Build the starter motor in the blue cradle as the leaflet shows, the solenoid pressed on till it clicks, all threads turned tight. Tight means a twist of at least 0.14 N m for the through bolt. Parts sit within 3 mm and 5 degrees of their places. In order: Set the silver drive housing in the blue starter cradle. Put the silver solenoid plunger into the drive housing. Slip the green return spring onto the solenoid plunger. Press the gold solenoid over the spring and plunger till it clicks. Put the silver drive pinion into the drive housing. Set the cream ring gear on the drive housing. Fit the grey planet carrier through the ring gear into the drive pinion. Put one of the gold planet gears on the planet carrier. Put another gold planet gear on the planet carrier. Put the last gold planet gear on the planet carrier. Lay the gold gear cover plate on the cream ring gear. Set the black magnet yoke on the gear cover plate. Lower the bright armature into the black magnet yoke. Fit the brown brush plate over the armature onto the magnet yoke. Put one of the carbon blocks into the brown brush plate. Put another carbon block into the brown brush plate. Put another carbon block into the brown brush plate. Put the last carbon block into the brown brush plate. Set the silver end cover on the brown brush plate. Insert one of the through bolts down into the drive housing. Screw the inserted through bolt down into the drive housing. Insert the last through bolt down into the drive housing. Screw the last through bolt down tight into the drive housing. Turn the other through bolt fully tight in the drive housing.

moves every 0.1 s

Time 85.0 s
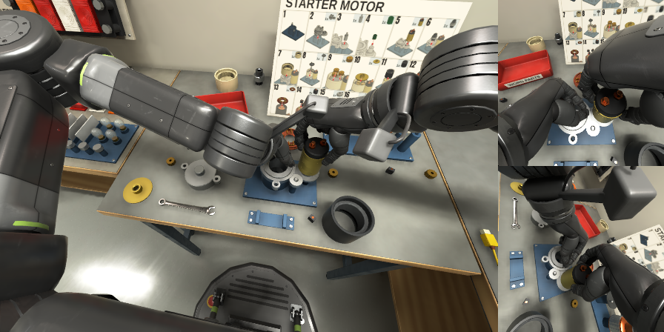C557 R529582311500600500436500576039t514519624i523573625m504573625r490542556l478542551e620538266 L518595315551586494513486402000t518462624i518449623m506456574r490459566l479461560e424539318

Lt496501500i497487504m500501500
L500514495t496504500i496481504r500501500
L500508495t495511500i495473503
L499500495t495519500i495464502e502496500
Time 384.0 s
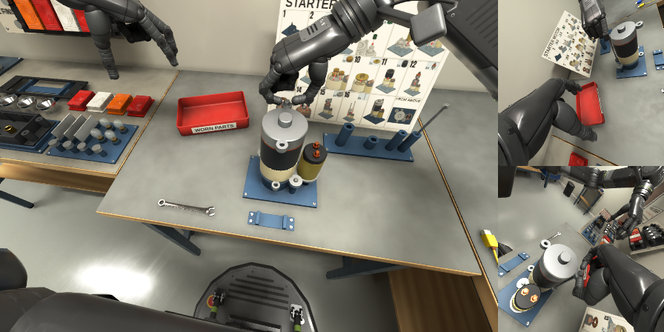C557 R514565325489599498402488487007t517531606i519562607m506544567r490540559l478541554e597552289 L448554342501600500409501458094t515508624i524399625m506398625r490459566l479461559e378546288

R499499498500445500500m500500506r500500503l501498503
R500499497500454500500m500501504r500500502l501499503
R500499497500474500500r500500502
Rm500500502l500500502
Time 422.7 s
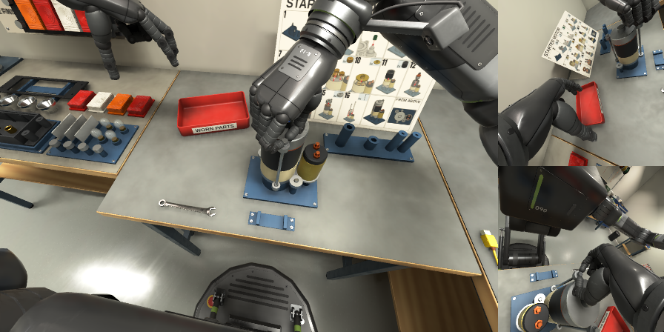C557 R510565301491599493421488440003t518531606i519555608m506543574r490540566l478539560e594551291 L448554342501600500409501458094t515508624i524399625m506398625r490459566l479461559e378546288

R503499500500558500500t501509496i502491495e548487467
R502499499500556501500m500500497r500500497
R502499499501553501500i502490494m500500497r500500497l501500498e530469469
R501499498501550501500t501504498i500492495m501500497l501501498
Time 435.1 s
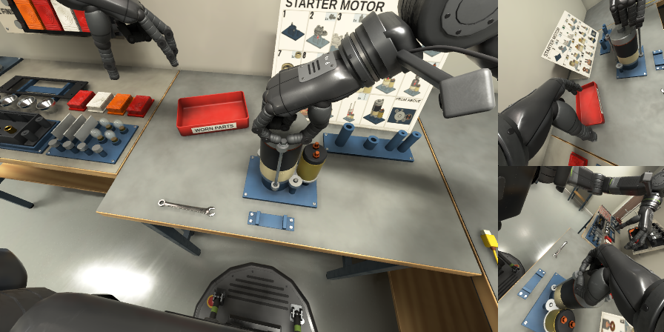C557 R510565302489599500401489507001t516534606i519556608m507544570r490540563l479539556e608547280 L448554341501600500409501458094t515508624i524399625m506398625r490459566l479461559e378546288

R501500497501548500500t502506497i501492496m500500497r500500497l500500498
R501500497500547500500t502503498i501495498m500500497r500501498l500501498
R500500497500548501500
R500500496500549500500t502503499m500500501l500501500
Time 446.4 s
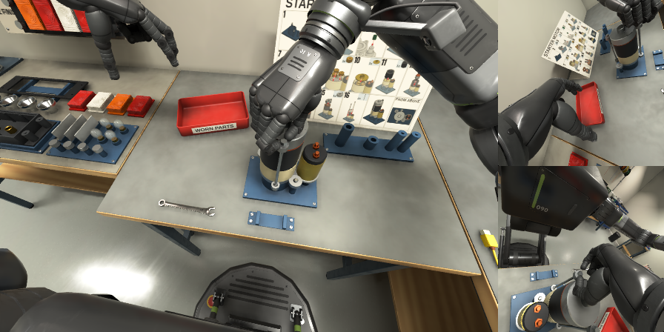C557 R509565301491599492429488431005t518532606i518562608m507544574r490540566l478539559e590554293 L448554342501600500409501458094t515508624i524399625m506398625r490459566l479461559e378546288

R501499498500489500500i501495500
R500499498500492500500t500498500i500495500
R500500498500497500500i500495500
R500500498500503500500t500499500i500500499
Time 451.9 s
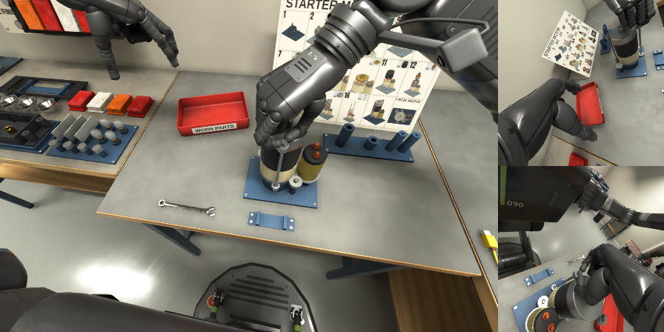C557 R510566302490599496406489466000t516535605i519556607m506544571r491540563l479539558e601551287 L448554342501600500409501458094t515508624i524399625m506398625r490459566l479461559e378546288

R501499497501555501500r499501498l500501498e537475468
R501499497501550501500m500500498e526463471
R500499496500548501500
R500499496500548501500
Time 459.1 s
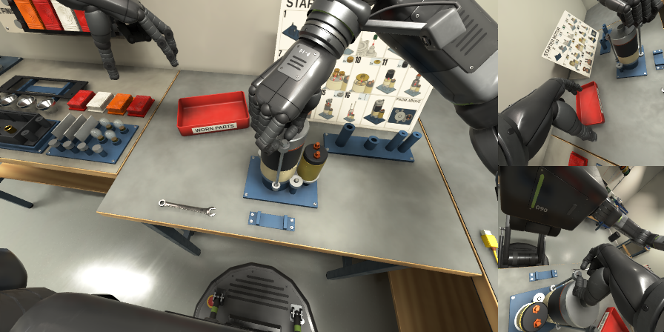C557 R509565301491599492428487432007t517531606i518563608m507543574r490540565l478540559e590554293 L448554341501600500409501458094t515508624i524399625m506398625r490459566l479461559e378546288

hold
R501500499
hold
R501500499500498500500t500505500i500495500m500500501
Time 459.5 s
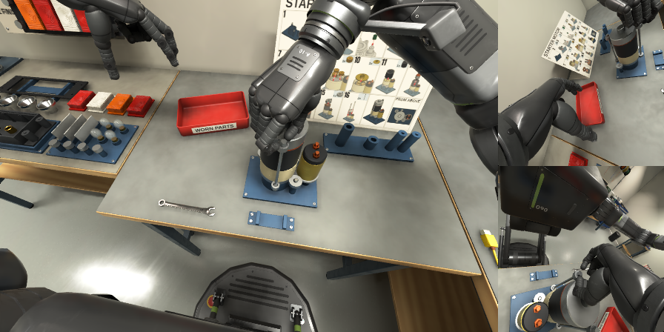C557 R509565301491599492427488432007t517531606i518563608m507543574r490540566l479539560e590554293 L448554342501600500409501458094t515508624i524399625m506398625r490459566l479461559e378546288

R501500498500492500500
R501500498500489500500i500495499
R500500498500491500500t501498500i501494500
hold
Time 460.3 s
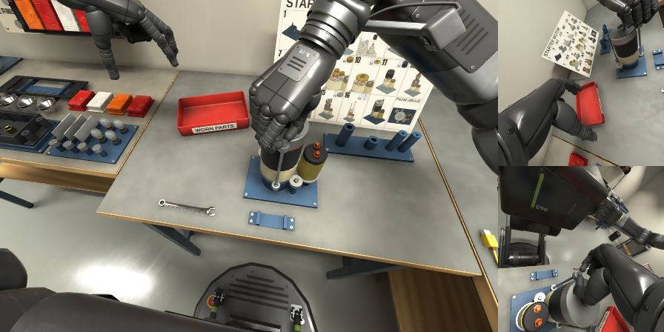C557 R510565302491599493421488439001t517533606i519556607m507543573r490540565l479539559e593553291 L448554342501600500409501458094t515508624i524399625m506398625r490459566l479461559e378546288

R502499498500557500500t501508496m500500497r500500497e548488468
R502499498500557500500t502507497i501493497m500500497r500500497l501501498
R501499497500553501500t501503499i499496499m500500497l501501498e534472469
R501499497500550501500i499497499m500500497r500500497l500501498
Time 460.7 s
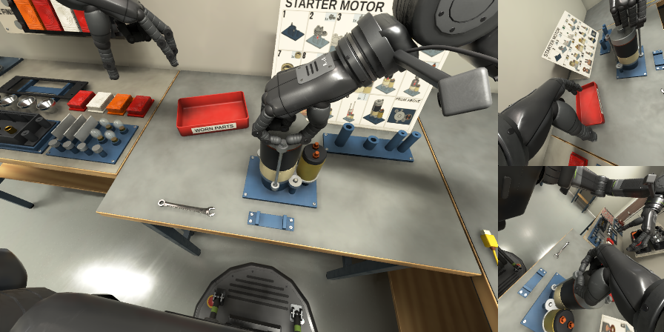C557 R510565302489599501401489512000t516534606i519555607m507543569r490540561l479540555e609546279 L448554341501600500409501458094t515508624i524399625m506398625r490459566l479461559e378546288

R500499497501548501500r500501498
R500500497501548500500
R500500497500548500500
R499500497500549500500t503503498m500500501r500500501l500500501
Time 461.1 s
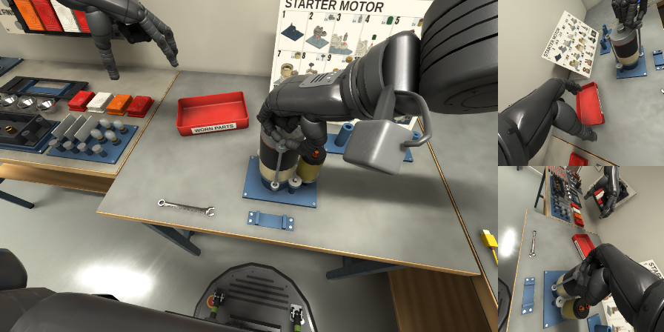C557 R511566303492599508430489571000t516534606i519555607m507543568r490541560l478540554e610532276 L448554342501600500409501458094t515508624i524399625m506398625r490459566l479461559e378546288

R499499497501545501500
R498499498501527501500
R498499498501510500500
hold
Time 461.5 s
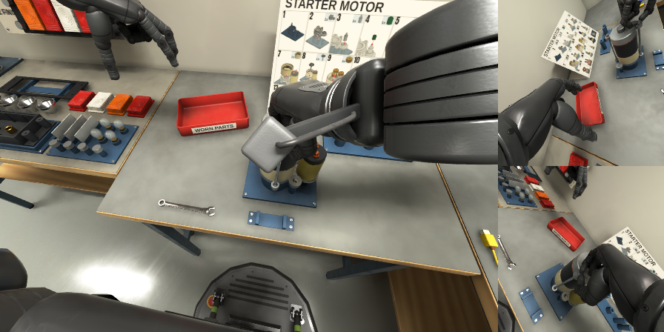C557 R511565303495599511465488593000t516534606i519555607m507543568r490541561l478540555e602523279 L448554342501600500409501458094t515508624i524399625m506398625r490459566l479461559e378546288

hold
R498499499500499500500
R498499499500495500500t501501499i500499499
R498499499500479500500t500499500i500501500
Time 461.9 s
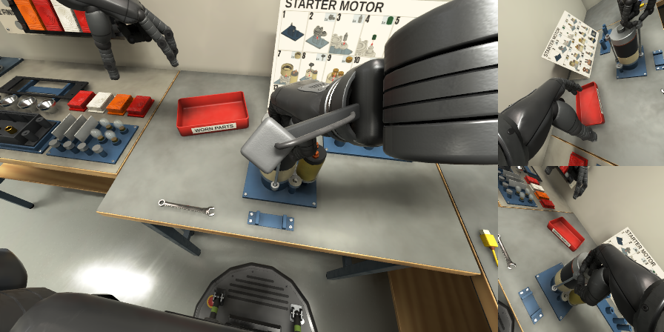C557 R511565303495599511464488593000t516534606i519555607m507543568r490541561l478540555e602523279 L448554342501600500409501458094t515508624i524399625m506398625r490459566l479461559e378546288

R497499499500462500500
R499499500500453500500t501498500i500502500
R500499500501452500500t501497500i500502500
R500499501501452501500t500496500i499503500e504541506
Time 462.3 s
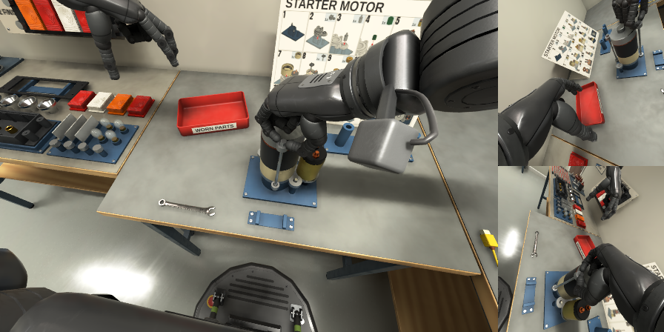C557 R510565302491599507423489562003t516532606i519557607m507543569r490541561l478540555e611536276 L448554342501600500409501458094t515508624i524399625m506398625r490459566l479461559e378546288

R499499500500451501500
R499500499500449500500t500499500i499504500m500500502r500500502l500500501
R499499498501447500500t501502500l500500502
R499499498500446501500t501502500m500500504l501499503
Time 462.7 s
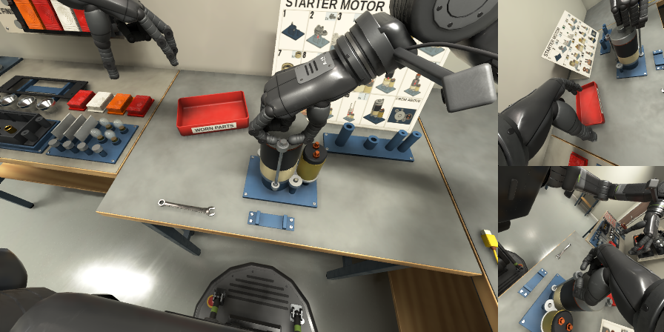C557 R509565302489599499401489489008t516530606i518562607m507543570r490541562l478540556e605550283 L448554342501600500409501458094t515508624i524399625m506398625r490459566l479461559e378546288

R499499498500445500500r500500502
R499499498500453500500e459502525
R500499498500472500500
Rr500500501
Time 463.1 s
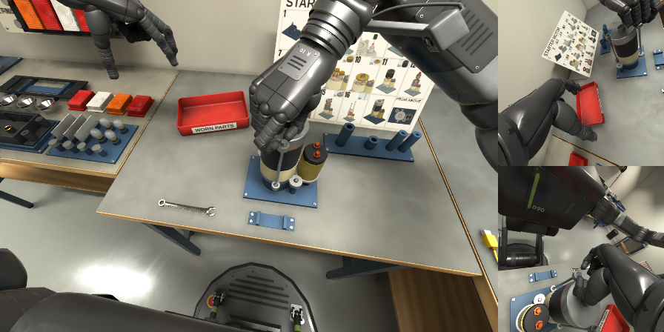C557 R509565301491599491425487435007t517531606i518563607m507543573r490541564l479539558e591553293 L448554342501600500409501458094t515508624i524399625m506398625r490459566l479461559e378546288

hold
hold
hold
hold
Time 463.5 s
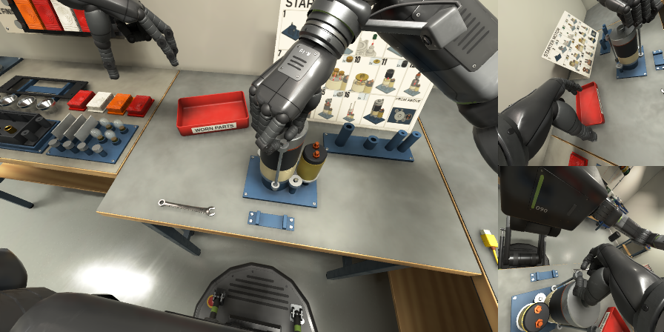C557 R509565301491599491427487433007t517531606i518563607m507543573r490541565l479539558e590553293 L448554341501600500409501458094t515508624i524399625m506398625r490459566l479461559e378546288

hold
R501500499501494500500t500501500i500499500m499500502r500500502l500500501
R501500499501489500500t500505500i500496500
R500500499500489500500
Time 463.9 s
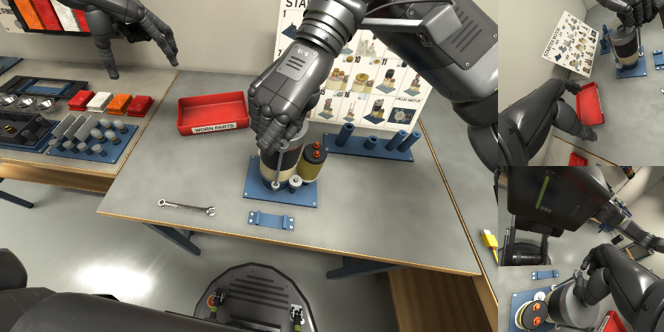C557 R509565301492599492431488429006t517532606i518562607m506543574r490541565l479539559e588553294 L448554342501600500409501458094t515508624i524399625m506398625r490459566l479461559e378546288

R500500499500493500500t500502500i500496500
R500500498500499500500t500498500i500495500
R500500498500506500500i501495500
R501500499500526500500i501495500e526497487
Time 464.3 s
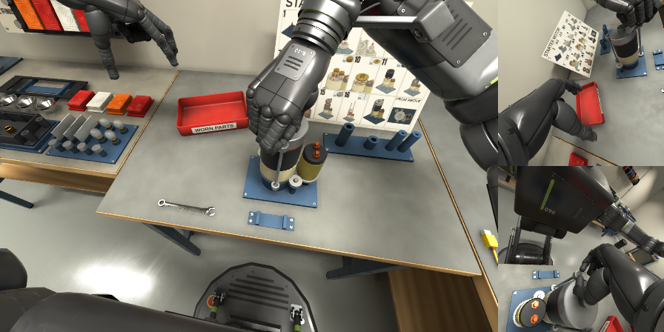C557 R509565301492599491434488426002t518532606i519557608m506543574r490541566l479539559e588553294 L448554341501600500409501458094t515508624i524399625m506398625r490459566l479461559e378546288

R502500500500545500500i501495500
R503500499500556500500t500501500i500499500
R503500499500558501500t501505498i500496497m500500498r500500498l500500499e546485466
R502499499500555501500t502509497i501493495m500500497r500500497l500500497
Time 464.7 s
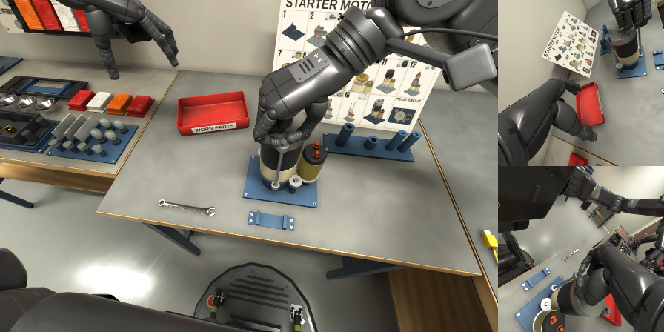C557 R509565302489599498402489486001t516533606i519555608m506543574r490541566l479539559e605549283 L448554342501600500409501458094t515508624i524399625m506398625r490459566l479461559e378546288

R502499498500551501500t503509496i502491494l501500497e527466471
R501499497501548501500t502509496i502490494m500500497r500500497
R500499497501547501500m500500497r500500497l501501498
R500499496500547501500t503509496m500500497l500500498
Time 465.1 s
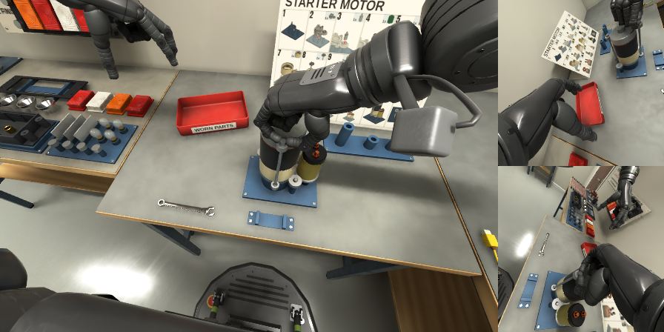C557 R510565303490599506415488552000t516534606i519555608m506543570r491541562l479540556e612535274 L448553341501600500409501458094t515508624i524399625m506398625r490459566l479461559e378546288

R500500497500548500500t503507497i502492495m500500497r499500497l500500498e479467508
R499500497500548500500t504506497m500500497l500500498e465477522
R499499497501536500500
R498499498501517501500t503503499i500495497m500501498r500501498l500501499
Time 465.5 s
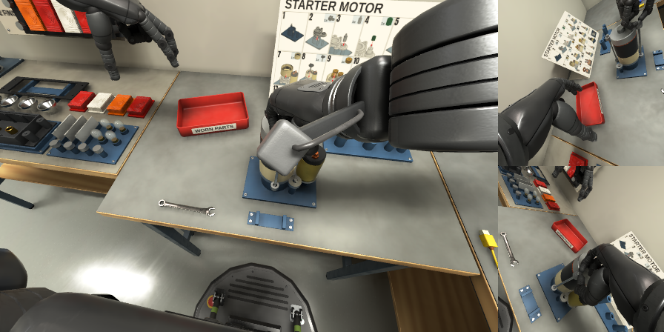C557 R511566303495599510457489590000t515534606i519555609m506543567r490540560l479540554e602526280 L448554342501600500409501458094t515508624i524399625m506398625r490459566l479461559e378546288

Rm500501500r500501500
Rm500500501l500500501
hold
Rt504503498m500500502r500500501l501499502
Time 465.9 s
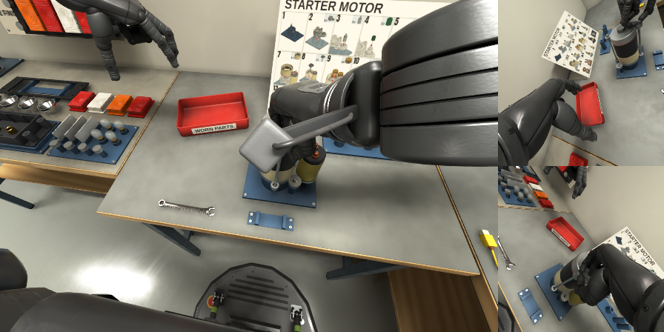C557 R511566303495599511465488593000t516534606i519555609m506543567r490541560l478540554e601525280 L448554342501600500409501458094t515508624i524399625m506398625r490459566l479461559e378546288

Rr500500501
Rt501501500i500498499m500500501l501500500
R497499498500498500500t499500500i500501500m500500499r500500499l500501499
R497499498500483499500t500499500
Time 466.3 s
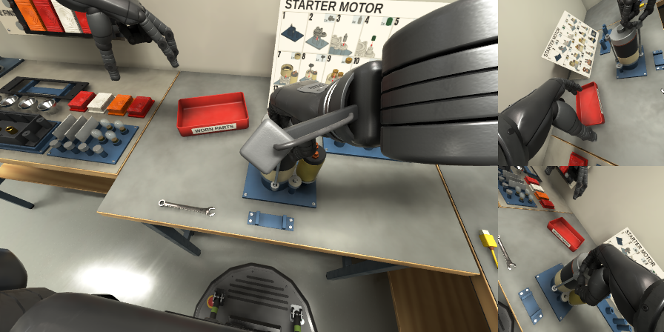C557 R511566303495599511462488592001t514534607i518556609m506544567r490541560l479540554e601525280 L448554342501600500409501458094t515508624i524399625m506398625r490459566l479461559e378546288

R498499499500464499500t501498500i500502500
R500499500500453500500t501497500i499502500
R501499501500451501500t500495501i499504500
R500499501500452501500t500495501e507540503
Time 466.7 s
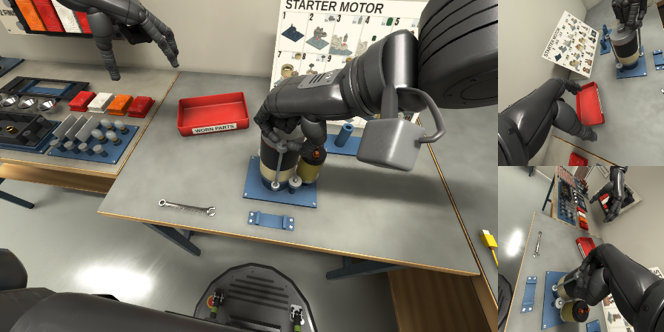C557 R510566303491599506415489551007t515530607i518559609m506544567r490541559l478541554e611538277 L448554342501600500409501458094t515508624i524399625m506398625r490459566l479461559e378546288

R499499500500450501500t500496500e493544514
R499499499500448501500t501499499i500503499m500500502r500500501l500499501
R499499499500446501500t502503499m500499503r500499503
R499499498501446500500m500500505r500498503l500500502
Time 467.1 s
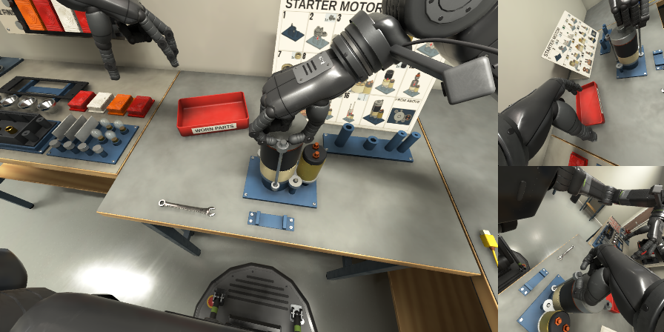C557 R509566302488599497403488481009t517529606i518563608m506543569r490540561l478540555e604553284 L448554342501600500409501458094t515508624i524399625m506398625r490459566l479461559e378546288

R499499497501446500500t501503499m500500505r500499503l500500502
R500500498500451500500t500502500r500501503e460500524
R500499499500470500500r500501503l500500502
R501499499m500500501r500500502
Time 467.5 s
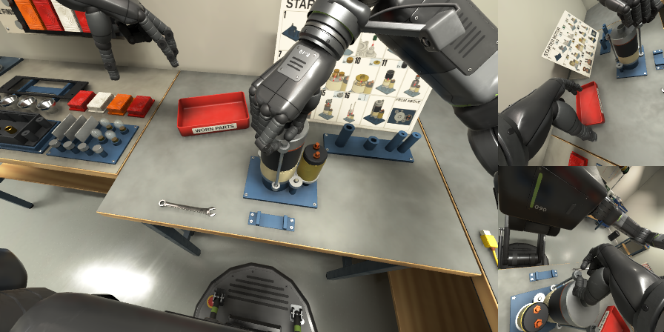C557 R509565302491599491426488434007t517531606i518563608m506543573r490540564l478540557e590554293 L448554342501600500409501458094t515508624i524399625m506398625r490459566l479461559e378546288

Rr500500501
R502499498500500500500l501500501
hold
Ri500499500r500500501l501499502
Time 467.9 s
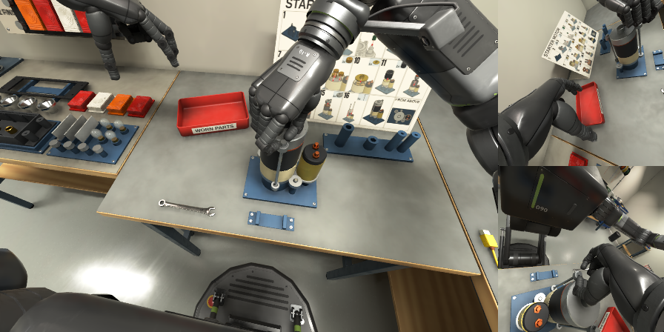C557 R509565302491599491427488433007t517532606i518563608m506543573r490540565l479540558e590554293 L448554342501600500409501458094t515508624i524399625m506398625r490459566l479461559e378546288

R500500499500496500500t500504500i500495500
R501500498501490500500
R501500498500489500500t500503500i501495500
R500500498500492500500t500498500i501495500
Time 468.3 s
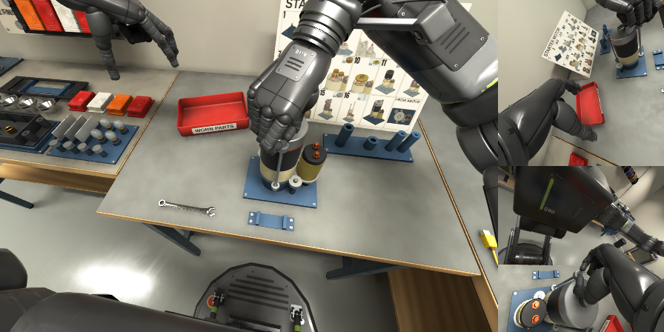C557 R510565301492599490436488425002t517534607i518558608m506543573r490540566l479539560e587554295 L448554342501600500409501458094t515508624i524399625m506398625r490459566l479461559e378546288

R500500498500497500500t500498500i501495500
R500500498500503500500i500495500
R501500499500520500500t500501500i500499499e520498491
R502500500500540500500t500506498i500497497m500500499r500500498l500500499
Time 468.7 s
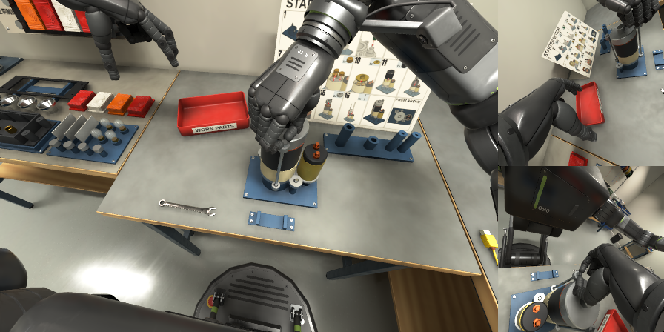C557 R509565301491599492424488436002t517532606i519555608m506543574r490540566l479539560e589554293 L448554342501600500409501458094t515508624i524399625m506398625r490459566l479461559e378546288

R503500500501554500500t501509496i501494495m500500497r500500497l500500497
R502500499501558500500t502509496i502492495e547487468
R501499498500555501500t502509496i502490495m500500497r500500497
R501499498500552501500m500500497r500500497l501501498e530469471
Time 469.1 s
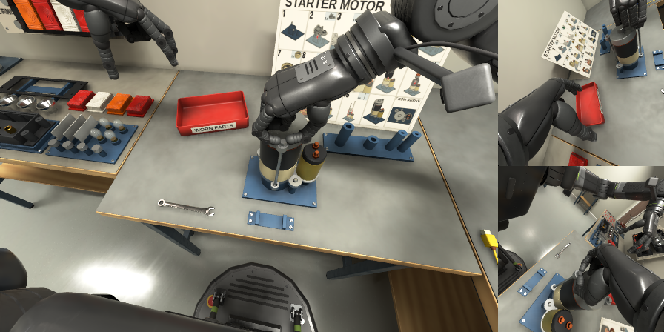C557 R510565302489599501401489508001t517534607i519556608m506543570r490540563l479539557e606549282 L448554341501600500409501458094t515508624i524399625m506398625r490459566l479461559e378546288

R500500497500549501500t502509495m500500497l501501498
R500500497500548501500m500500497r500500497l501501498
R500500497500547501500m500500497r500500497l500500498
R499500497500549500500e483470508
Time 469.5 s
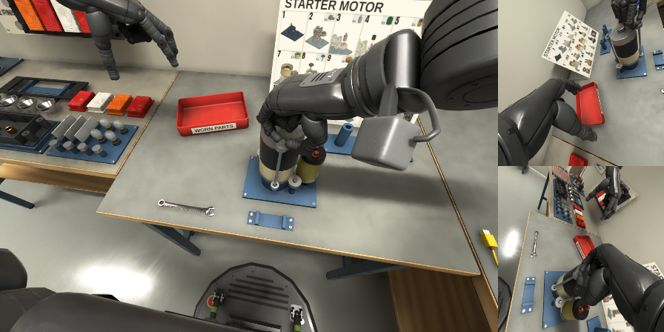C557 R511566303492599508428489568001t516534607i519556609m506543566r490540560l479540554e611536276 L448554342501600500409501458094t515508624i524399625m506398625r490459566l479461559e378546288

R499500497501550500500i502490494m500500497r500501497l500500498e467476521
R498499497501540500500
R498499498501521500500
R498499498t503508496i501492495m500501499r499501499l500501499
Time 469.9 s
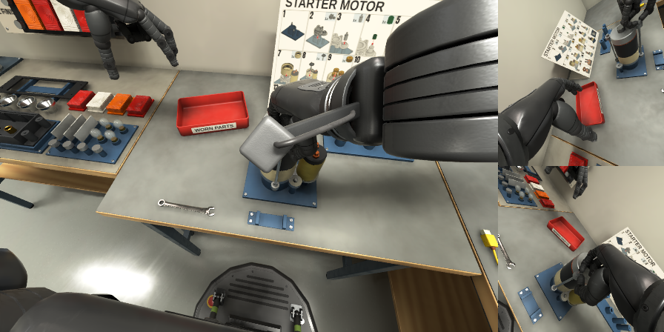C557 R511565302496599511465488593000t516534606i519555608m506543564r490541557l479540552e601527281 L448554342501600500409501458094t515508624i524399625m506398625r490459566l479461559e378546288

Rt503504497i500495497r499502499
Rt503503498i500496498m500501502r499501501l500500501
Ri501496498m500500503r500500502l500499502
Rm500500502
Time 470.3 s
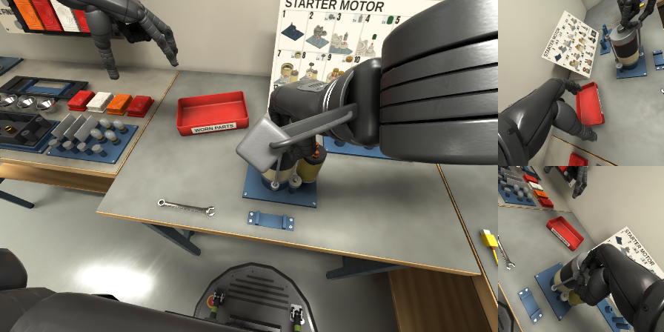C557 R511565303496599511465488593001t516534607i519555608m506544566r490542559l478540554e600527282 L448554342501600500409501458094t515508624i524399625m506398625r490459566l479461559e378546288

Rt502502499i501498499l501500500
R498499498500498501500t500499500i499500500m500500498r500500498l500501499
R497499498500485500500i500501500
R498499499500466500500t500498500i499502500
R499499499500454500500t501497500i500503500l500500499
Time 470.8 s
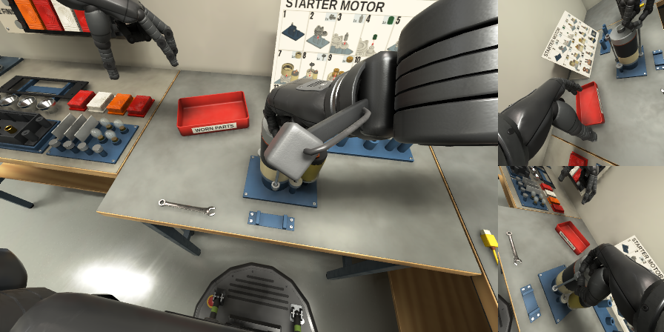C557 R510565302494599510445489583003t515533607i519556608m506544564r490542557l478541553e606532280 L448554342501600500409501458094t515508624i524399625m506398625r490459566l479461559e378546288

R501499500500451501500t501496500i499504500r500501500
R501499501500451501500t500495500
R500499500500451501500i500502500e496536509
R499499499501451501500t501500500i500503500m500500502r500499502l501500501
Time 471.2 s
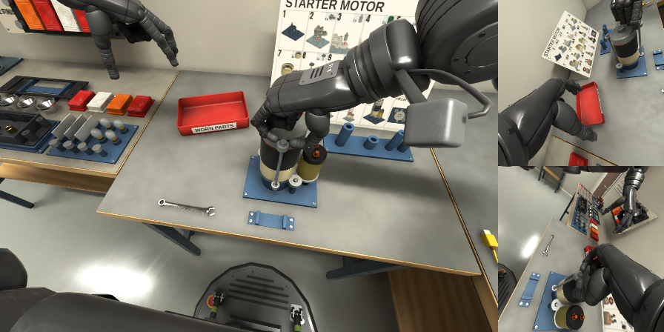C557 R510565302489599503405489530010t515528607i518560609m506544564r490542557l478541552e610546279 L448554342501600500409501458094t515508624i524399625m506398625r490459566l479461559e378546288

R499499499500448500500t502503500m500500506r500499502l501499504
R499499499500446500500t502504500r500498506l500499503
R499499498500445500500i500501499m500500506l501497503
R499500498501448501500m500500505r500499504l501498503
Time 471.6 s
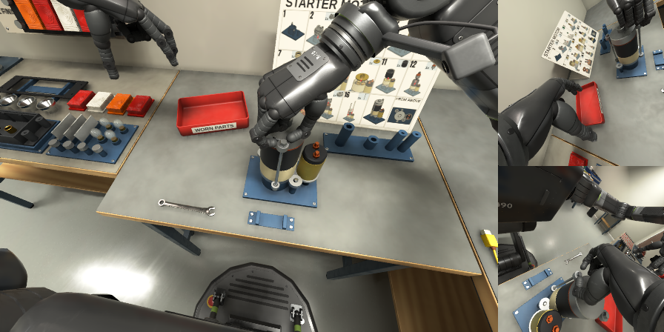C557 R509565302489599495407488467008t517531607i518563609m506544569r490541561l478540555e597555289 L448554342501600500409501458094t515508624i524399625m506398625r490459566l479461559e378546288

R500500498501466501500r500500502
R501500498500486500500r500500502
Rl500501501
hold
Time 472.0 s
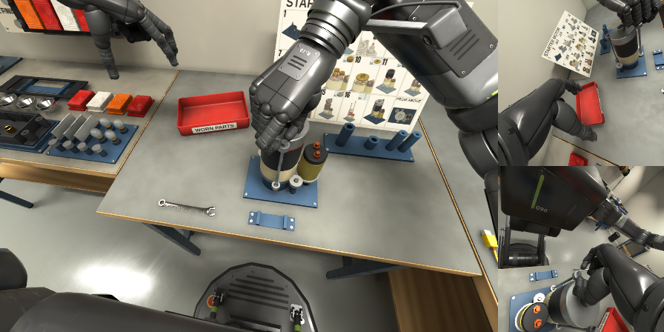C557 R509565301491599491427487432007t517532606i518563608m506544574r490540565l479538558e589557294 L448554341501600500409501458094t515508624i524399625m506398625r490459566l479461559e378546288

Rl500501501
hold
hold
hold
R501499498501494500500t500504500i500495500m500500501r500500501l500500501e495497502
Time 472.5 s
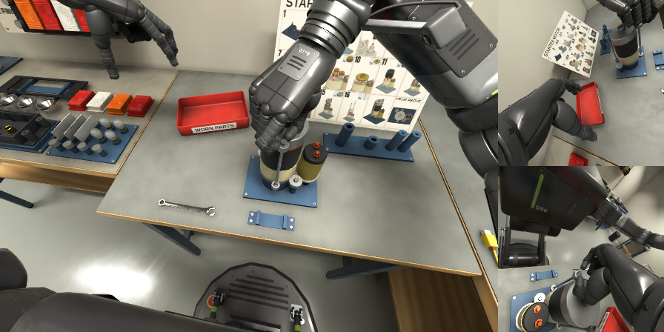C557 R509565301491599491428488432006t518532606i518563608m506544574r490540565l479539559e589556294 L448554342501600500409501458094t515508624i524399625m506398625r490459566l479461559e378546288

R501500498500489500500
R500500498500489500500t500504500
R500500499500493500500t500499500i501495500
R499500498500499500500t500498500i501495500
